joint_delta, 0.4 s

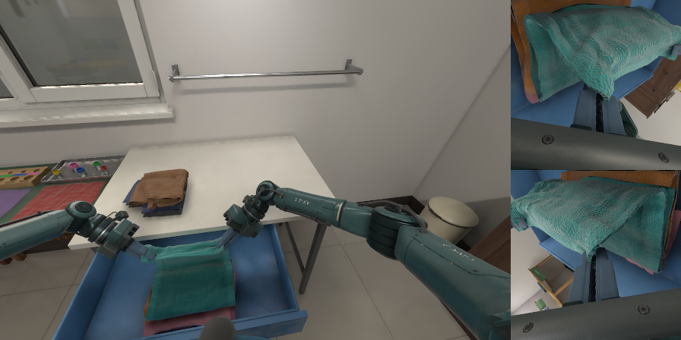R joints 58 19 -79 64 -67 63 19, 471 29 800, -26 71 -66, 2 -68 -74, 3. L joints 68 46 -99 61 139 -74 -12, 465 235 797, -26 -70 -66, -1 -68 73, 3. Torso joints 394. Base. Camera 115 -13 1337, 79 -12 -60, -15 -99 0

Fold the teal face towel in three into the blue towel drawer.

R472539485582474451528499 L479549497584483554504499 B500500500
